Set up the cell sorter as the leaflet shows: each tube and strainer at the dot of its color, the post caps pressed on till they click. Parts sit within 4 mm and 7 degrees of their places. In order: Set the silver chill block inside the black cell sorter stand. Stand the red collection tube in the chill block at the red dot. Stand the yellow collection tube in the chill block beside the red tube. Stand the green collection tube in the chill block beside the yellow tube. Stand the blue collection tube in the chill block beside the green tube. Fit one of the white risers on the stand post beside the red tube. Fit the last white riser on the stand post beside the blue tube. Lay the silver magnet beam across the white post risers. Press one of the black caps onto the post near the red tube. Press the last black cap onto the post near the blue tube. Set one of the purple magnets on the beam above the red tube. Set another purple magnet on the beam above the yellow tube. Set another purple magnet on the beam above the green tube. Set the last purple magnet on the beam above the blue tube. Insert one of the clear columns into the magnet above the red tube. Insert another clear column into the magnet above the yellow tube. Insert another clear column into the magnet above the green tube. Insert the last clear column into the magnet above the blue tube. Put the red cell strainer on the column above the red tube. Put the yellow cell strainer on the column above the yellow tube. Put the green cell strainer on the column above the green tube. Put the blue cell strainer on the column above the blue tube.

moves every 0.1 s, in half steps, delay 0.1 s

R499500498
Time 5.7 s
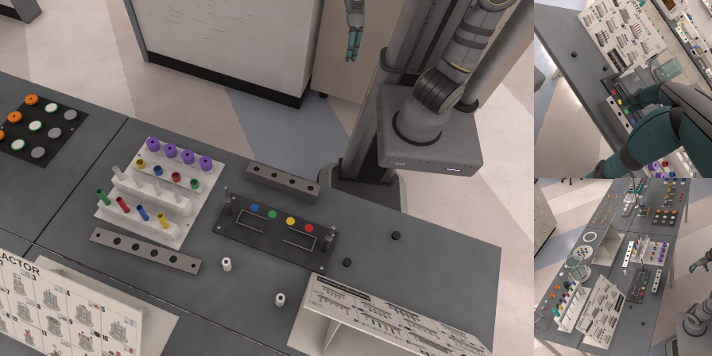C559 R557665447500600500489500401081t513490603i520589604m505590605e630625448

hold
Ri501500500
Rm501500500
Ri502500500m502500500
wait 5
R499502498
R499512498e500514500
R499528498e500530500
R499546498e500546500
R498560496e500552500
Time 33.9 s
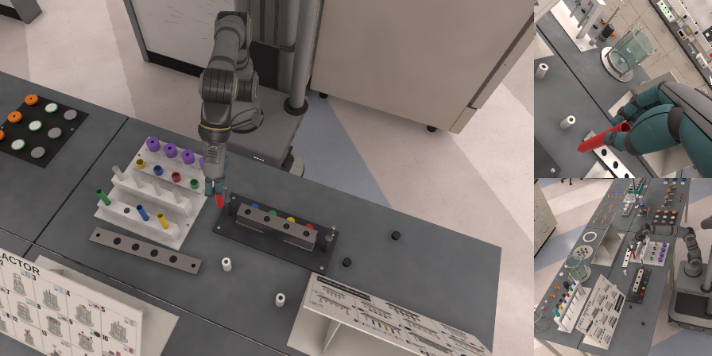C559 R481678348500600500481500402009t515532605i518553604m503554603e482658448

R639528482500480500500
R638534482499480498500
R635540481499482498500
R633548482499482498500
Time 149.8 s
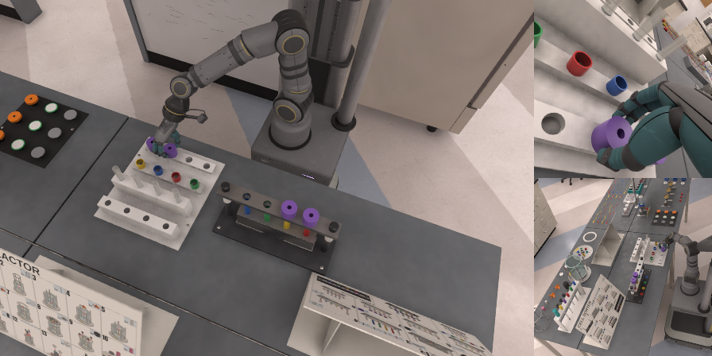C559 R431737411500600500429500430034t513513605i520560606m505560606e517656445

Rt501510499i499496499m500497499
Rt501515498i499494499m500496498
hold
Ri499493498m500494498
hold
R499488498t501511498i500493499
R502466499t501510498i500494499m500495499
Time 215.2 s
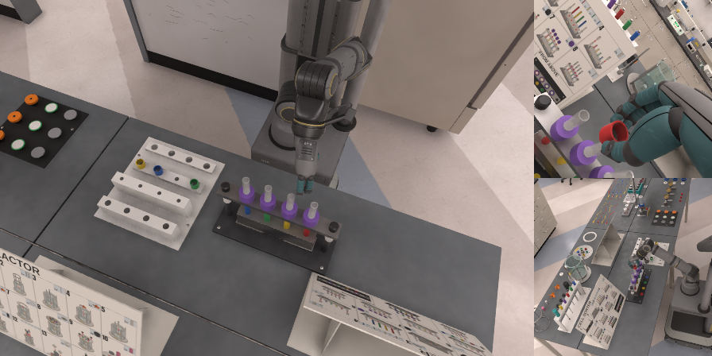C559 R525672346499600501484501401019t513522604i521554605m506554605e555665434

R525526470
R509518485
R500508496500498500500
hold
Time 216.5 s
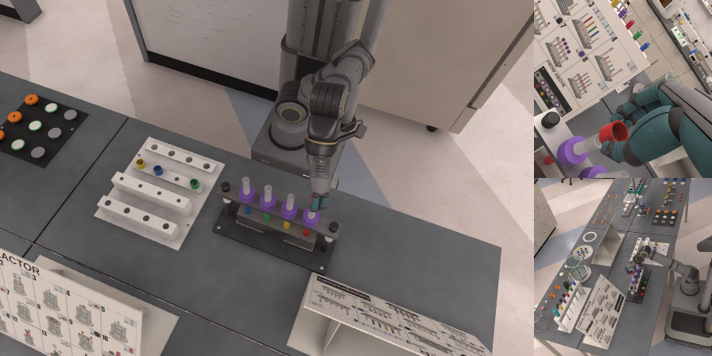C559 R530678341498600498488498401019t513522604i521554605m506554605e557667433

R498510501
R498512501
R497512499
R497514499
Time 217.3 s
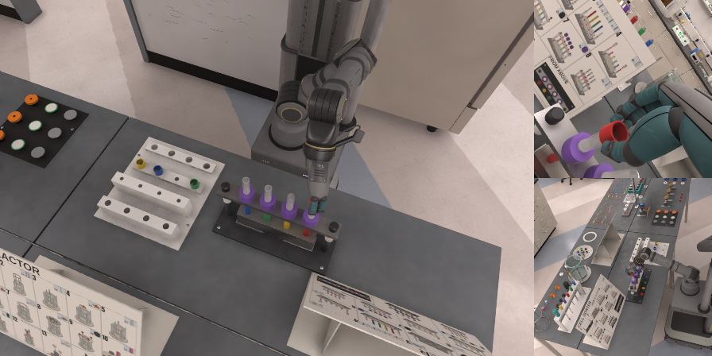C559 R530682341498600498488498401019t513522604i521554605m506554605e558667434

R497502499
hold
R497500499
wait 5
R500500500t501505499i499498500
R500498500t500502500i500499500m500499500
Rt500499500i500501500m500501500
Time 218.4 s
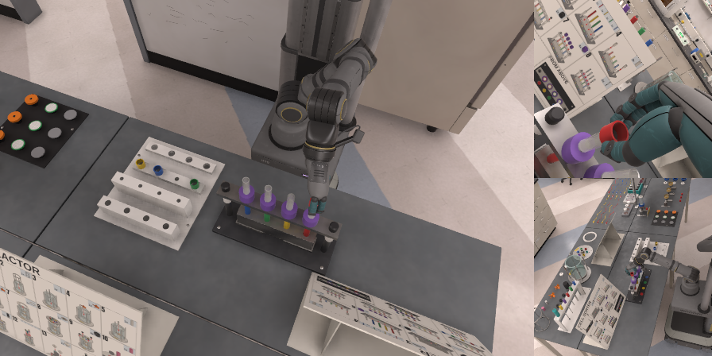C559 R530682341498600498488498401020t513522605i520554605m506554605e558667434

R497494499t500499500m500502500
R497484499t500498500i500502500m500502500
R494468500t500498500i500503500m500503500
R480450508500504500500t500495500i500506500m500506500
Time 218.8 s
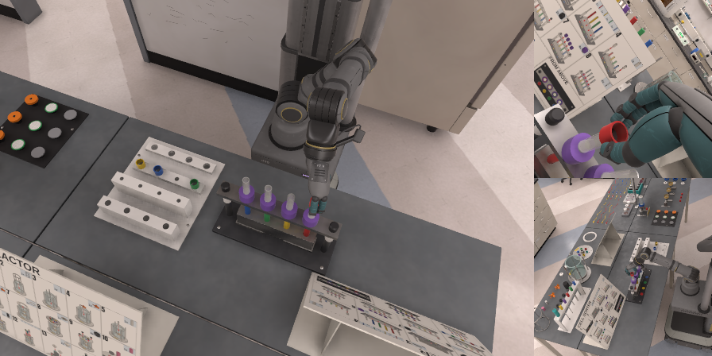C559 R530681341498600498488498401023t513520605i521555605m506556605e558667434

R456440520500508500500t500490500i500511500m500511500
R422450536500512500500t500490500i500511500m500511500
R393472550500516500500e477486507
R375496558501520497500e483488511
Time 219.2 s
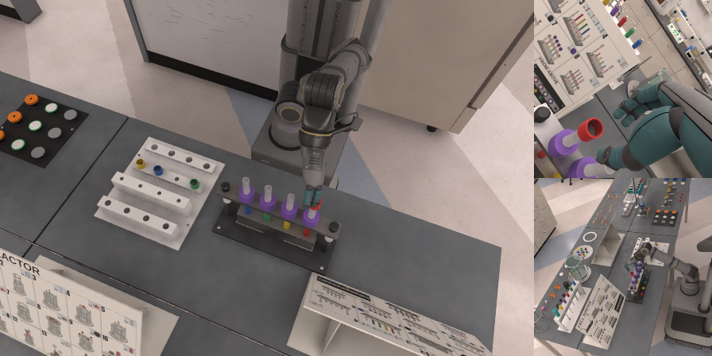C559 R525672344497600498485498401041t513512605i521566605m506566605e554665433

R368514563501522497500e487492510
R368524563502522499500i499501500e486492508
R370532562500520500500e485492506
R371536559500520500500e482492503
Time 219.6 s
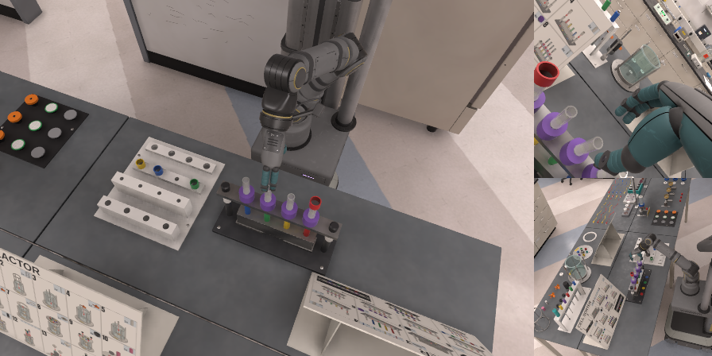C559 R504673354499600499473498404048t513509605i520569605m506569605e551663435

R371542559500520500500e477490501
R371544559502522499500e470488500
R373548561502520499500e463486500
R375550560502520499500e457486500
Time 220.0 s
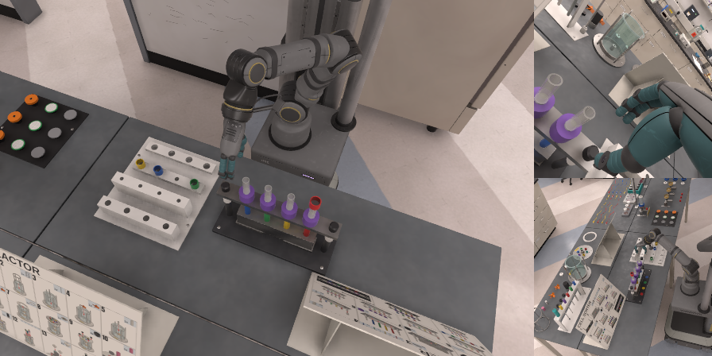C559 R483680364499600499463498407048t513509605i520569605m506569605e547661435

R377554559500520500500e451486503
R376556557500520500500e444486506
R376558557500520500500
R378560556501520502500
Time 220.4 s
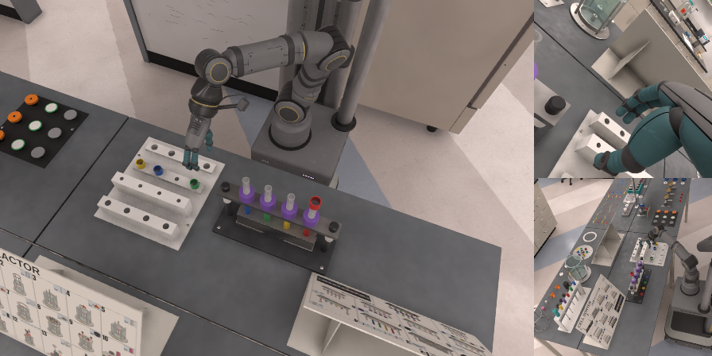C559 R462688374500600499452499412048t513509605i520569605m506569605e539659436

R380562556501520502500
R382566555501520502500
R384570554500518500500
R386574553500518500500
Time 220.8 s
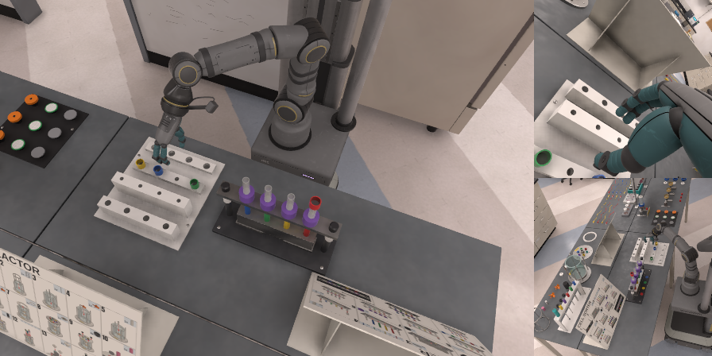C559 R442699383500600500443500418048t513509605i520569605m506569605e526657439

R389578552500518500500
R392586548500518500500
R400592545501516502500
R412596538501514502500e413530536
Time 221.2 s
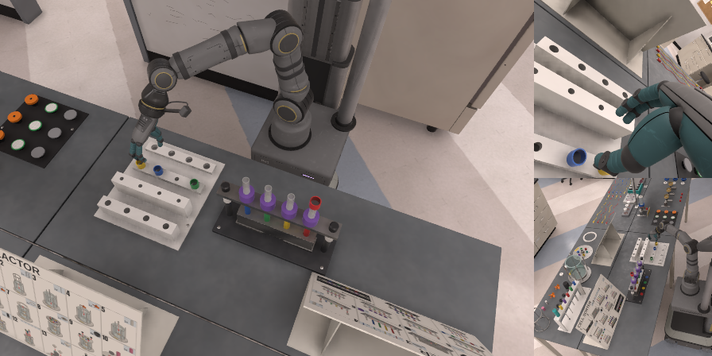C559 R424712393501600500434500425048t513509605i520569605m506569605e509658447

R430594531501512502500
R452582520
R474564511
R488540503
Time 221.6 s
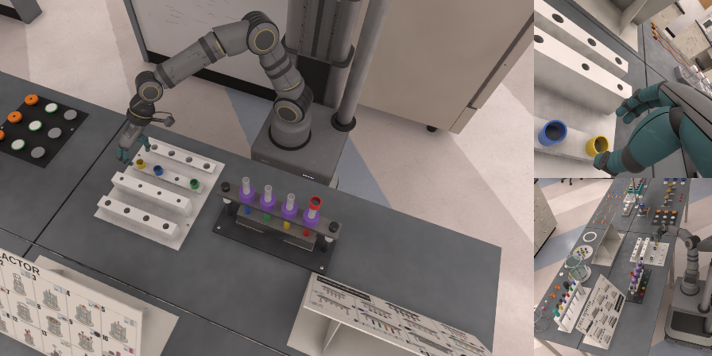C559 R411727399501600500429500429048t513509605i520569605m506569605e496663452

R497518499500502500500
R499504498
hold
R500500500
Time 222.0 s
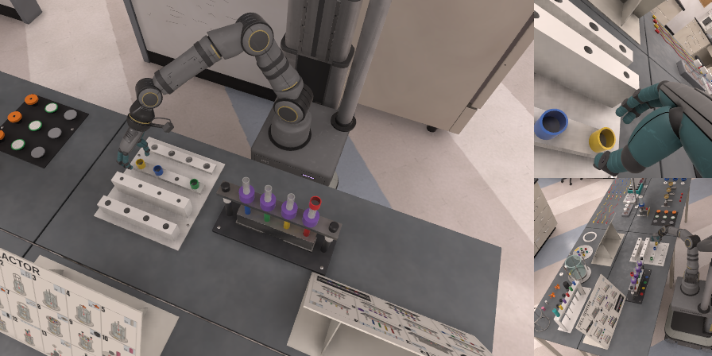C559 R410732399500600500428500430048t513509605i520569605m506569605e494664452

hold
R500506500t500505500i500495500m500495500
R500518500
R500528500i500495500m500495500
R499532498501500502500t500505500i500495500m500495500
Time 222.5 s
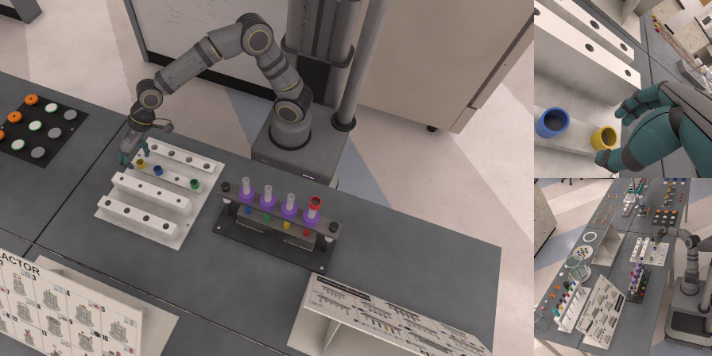C559 R410734399500600500428500430040t513512605i520565605m506565605e494664453

R499526498i500495500m500495500
Rt500505500i500495500m500495500
Rt500505500i500495500m500495500
Rt499505500i500495500m500495500
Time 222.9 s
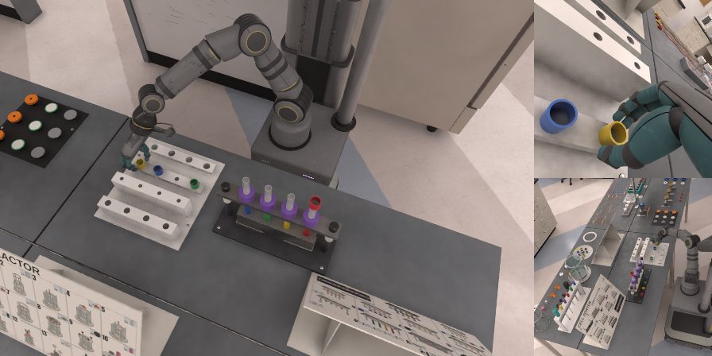C559 R410738399500600500428500430030t513517605i520560605m506559605e493665453

Rt499505500i500495500m500495500
Rt500506500i500495500m500495500
Rt500503500i500495500m500495500
Rt500504499i500499499m500499499
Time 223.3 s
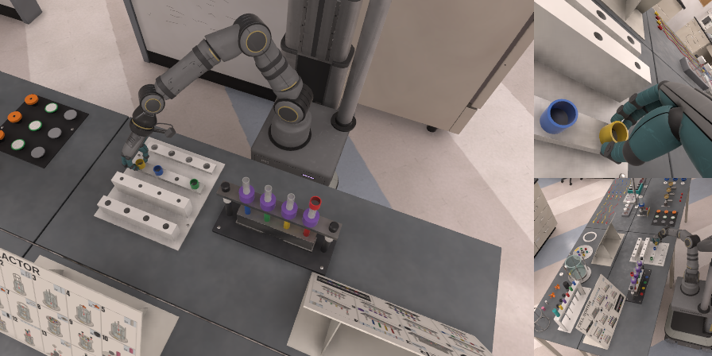C559 R410738399500600500428500430021t512521605i520555606m506554606e492665453

Rt501509498i500497499m499497499
Rt501514496i499496498m499496498
Ri499494498m499494497
Rt501513496i499493498m500493497
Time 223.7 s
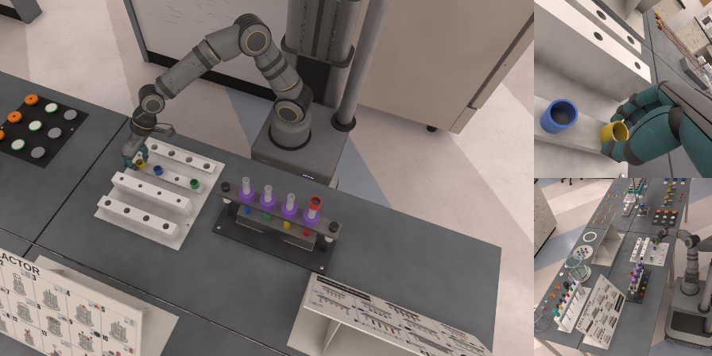C559 R410738399500600500428500430019t513523605i520554605m505554605e493665453

hold
hold
R500478500t501511498i499494499m500495499
R504452498t501510498i499495499
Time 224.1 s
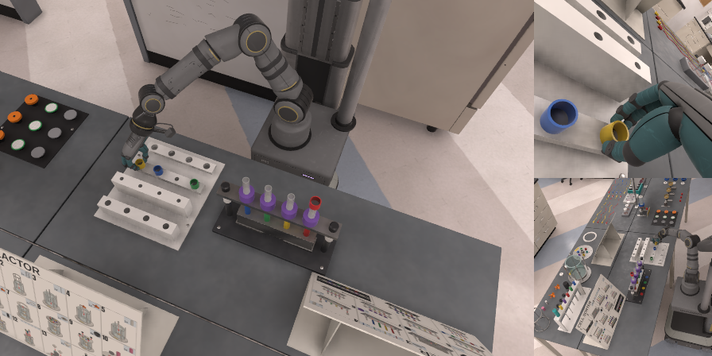C559 R410738399500600500428500430018t513523604i520554605m505554605e493665453

R518422491500496500500t501509498m500496499
R535404481500494500500t501508498i499496499
R559398469500490500500
R578396459500488500500
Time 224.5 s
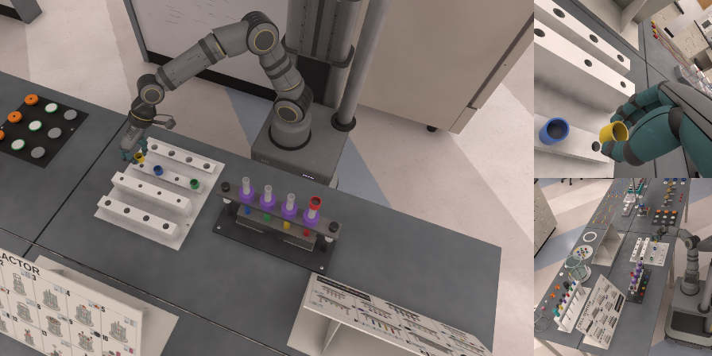C559 R414723397499600500430499428019t512522605i520554605m505554606e500661451

R591402454501484497500t501507498
R599408451501484497500
R604412449501482497500
R608416447500482500500m500497499
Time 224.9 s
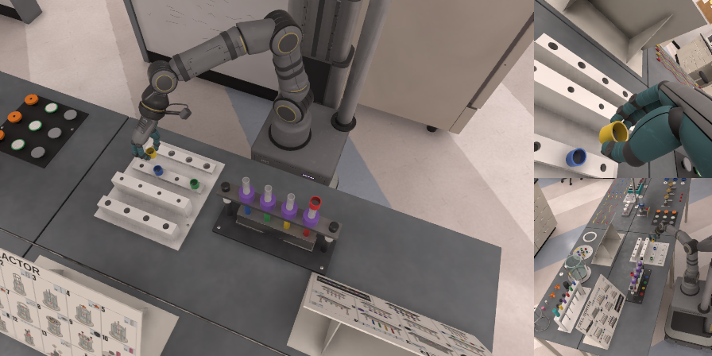C559 R428709390500600500436500423019t513522604i520554605m505554606e511657446

R609420444499482498500t500507499
R609422444499482498500e587504458
R611426444499482498500
R611426444500482500500i500497499
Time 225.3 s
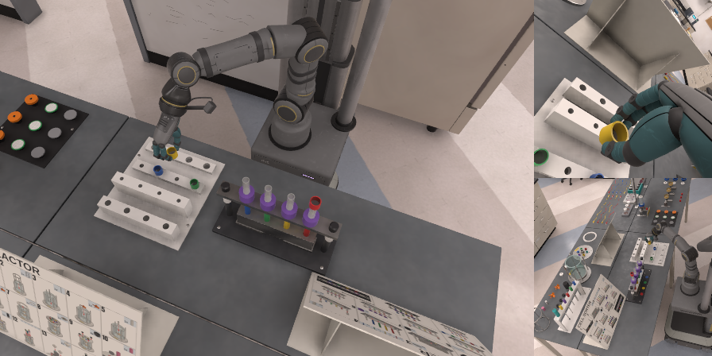C559 R446696381499600500444500417019t512522605i520554605m506554606e527657439

R615430442500480500500
R615432442499480498500e554514489
R616436441501480497500e546514492
R616438441501480497500e538512493
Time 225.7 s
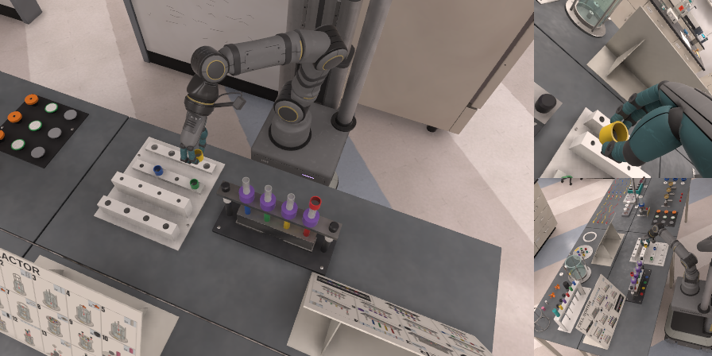C559 R465684372499600500453499412019t512522605i520554605m506554606e539659435

R618442441501480497500e532510498
R620444440499480498500e527508498
R620450440499480498500e521508498
R622456439499480498500e518508497
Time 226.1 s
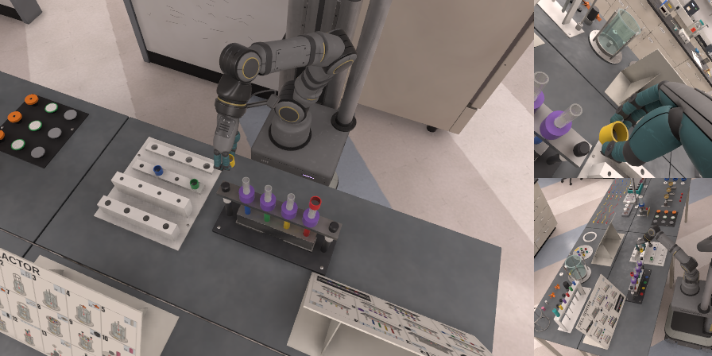C559 R485674362499600500463500407019t512522605i520554605m506554606e545661434

R624466438499480498500e515508494
R624478438499480498500e517508493
R615500442500480500500e521510494
R599522451500482500500e527512498
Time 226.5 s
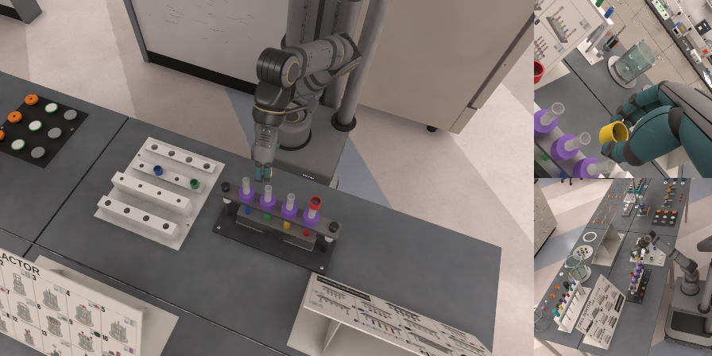C559 R506669352500600500474500403019t512522605i520554605m506554606e548662433

R568538466
R539544480499494498500
R514532492t502507498
hold
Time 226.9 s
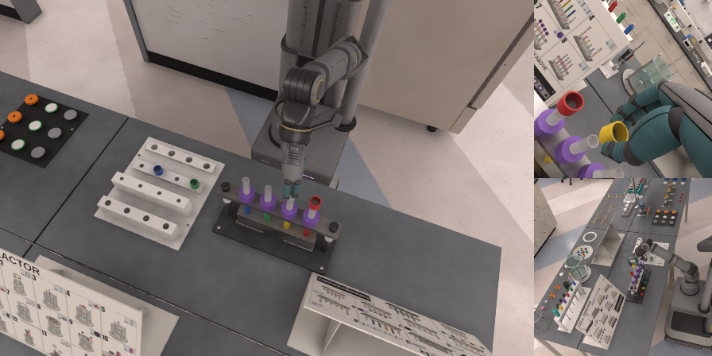C559 R517675346500600500481500402019t512522605i520554605m506554606e552664433

hold
hold
hold
R497502499499500503500
R497504499496500506500
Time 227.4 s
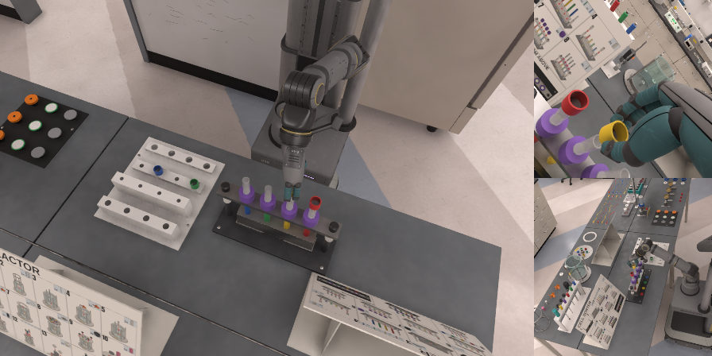C559 R518676346500600500481500402019t513522604i520554605m506554606e553664433

R498508501497500508500
R498510501
R498510501
R497510499
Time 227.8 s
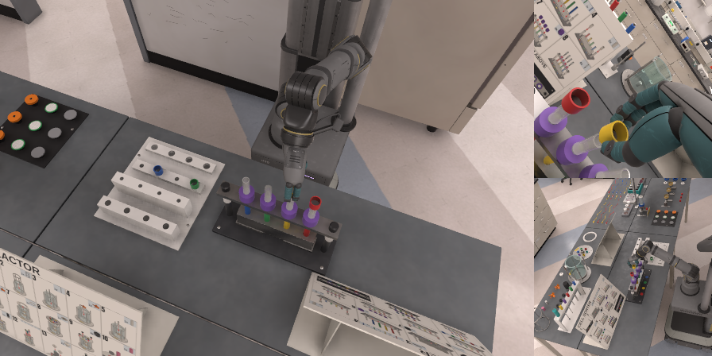C559 R517677346496600498481498402019t513522604i520554605m506554606e555665434

R497510499
R498512501
R498512501
R498514501
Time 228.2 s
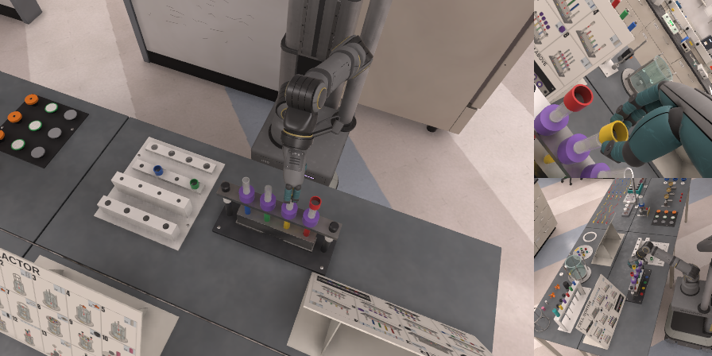C559 R517679346496600499481498402019t513522604i520554605m506554606e556665435

R497512499t500507499i499496499m500496498
R497512499
R497510499
hold
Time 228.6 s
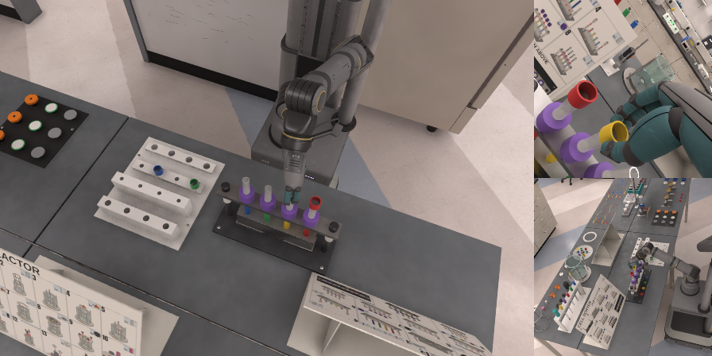C559 R517681346496600498481498402019t513522605i520554605m506553605e556666435

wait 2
Rt500504500i500498500m500499500
R497500499t501500500i500500501m500500501
R497498499t500499500i500501500m500501500
R497496499t500498500i500502500m500502500
R498484501t500498499i500502499m500502499
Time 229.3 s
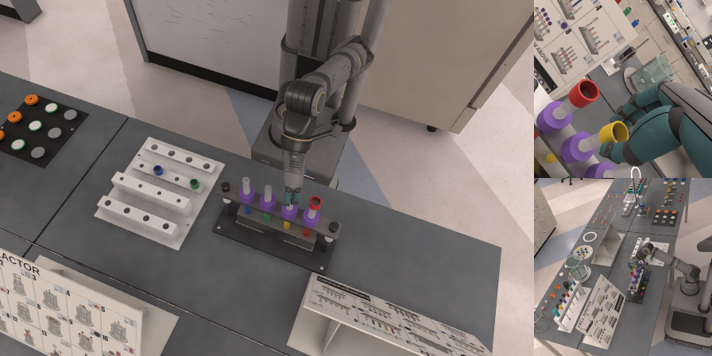C559 R517682346496600499481498402022t513520605i520555606m506554605e557666436

R496472502t500497500i500503500m500503500
R475456508500504500500t500493500i500509500m500509500
R448452515500508500500t500489500i500513500m500513500e474490485
R411468526499516498500t500492500
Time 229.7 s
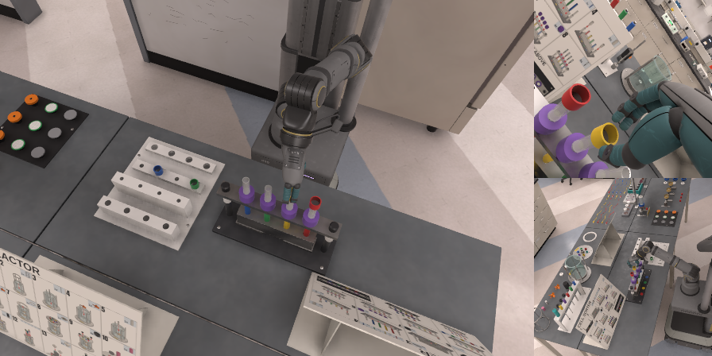C559 R516677346496600499480498402033t513515605i520561606m506561605e555665435

R385492536499520498500
R369518545499524498500
R368534552501524497500e478492498
R372548557501526497500e483494496
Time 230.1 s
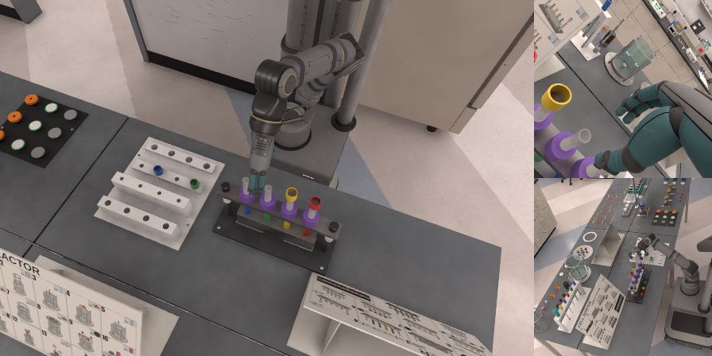C559 R498676353497600499469498405047t513509605i520569605m506569605e550663434

R377556559501524497500e485496495
R383566563502524499500
R390572564502522499500
R397582566502522499500
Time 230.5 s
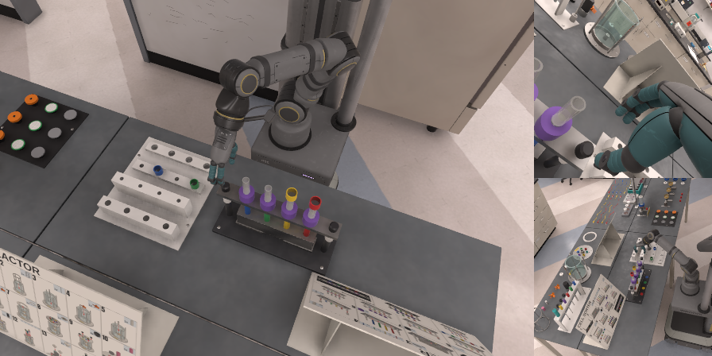C559 R478685363499600499456499410048t513509605i520569605m506569605e547662433

R405590565500520500500e481492501
R414600564500520500500e480492499
R423606560500518500500e477492501
R433616553502516499500e469490504
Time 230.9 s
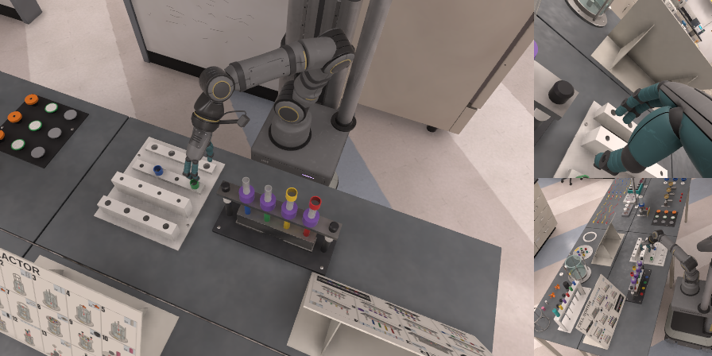C559 R462700373499600500446499416048t513509605i520569605m506569605e543660434

R442622548502512499500e461490510
R457624537502510499500e457490511
R470616527
R485596515500504500500
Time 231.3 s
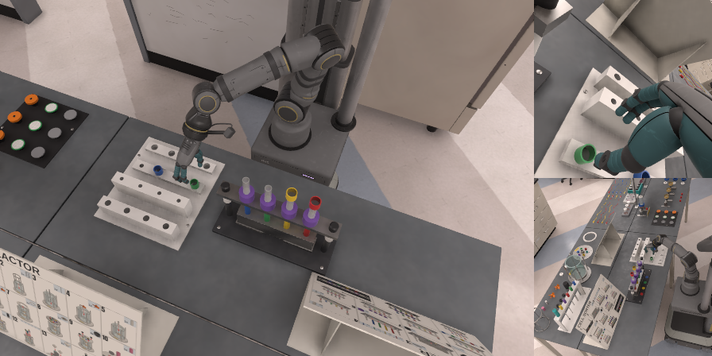C559 R453721381500600500440500420048t513509605i520569605m506569605e537658435

R492572506
R498542501
hold
hold
